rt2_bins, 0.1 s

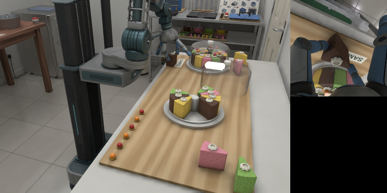R 321 228 75, 25 5 -97, 35 93 14, 71, tips 0 -45 157, 116 0 145, 0 45 157, -116 0 145. Base. Camera 619 -1132 574, -28 82 -49, 95 33 0

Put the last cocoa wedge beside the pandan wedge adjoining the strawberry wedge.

0 128 127 135 128 128 127 166 128 128 128 128 128 128 128 128 128 127 128 127 128 128 128
